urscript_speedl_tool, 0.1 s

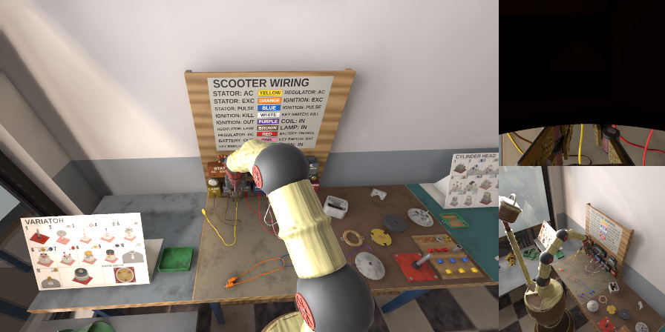R -62 770 662, -1 98 21, 100 -1 8, 23. Base. Camera 863, 0 65 76, 100 0 0

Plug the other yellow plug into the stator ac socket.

speedl(in_tool([-0.013, -0.001, -0.022, 0.00, 0.00, 0.00]), a=5)
rq_move(210)
set_base([0.000, 0.000, 0.00])
